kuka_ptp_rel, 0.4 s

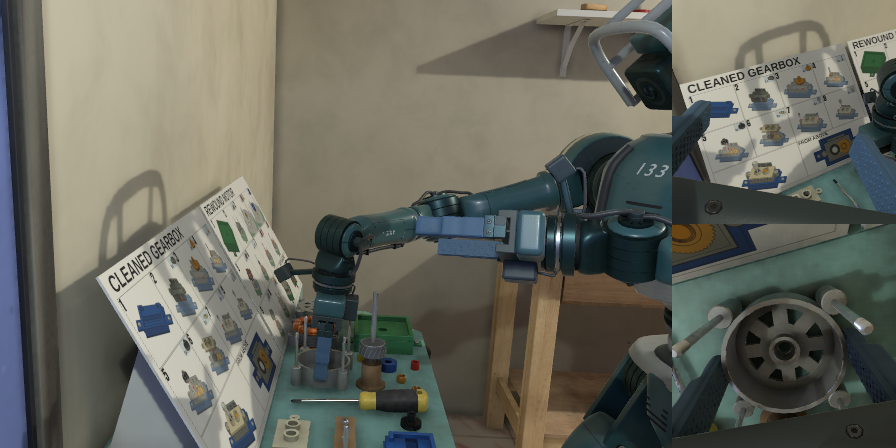R joints 73 6 -73 55 -117 90 55, 584 -36 32, 8 -1 -100, -14 -99 0, 89. L joints 35 84 -35 138 14 -26 -130, 477 220 297, 89 -45 -7, -44 -81 -38, 110. Torso joints 396. Base. Camera 670 921 453, -10 -98 -20, -99 9 4

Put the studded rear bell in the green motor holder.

R: PTP_REL {A1 4.37, A2 2.13, A3 4.11, A4 5.69, A5 1.92, A6 7.88, A7 0.46}
R: GRIP(79.8)
L: PTP_REL {A1 0.10, A2 -0.12, A3 -0.05, A4 0.03, A5 0.13, A6 -0.14, A7 -0.20}
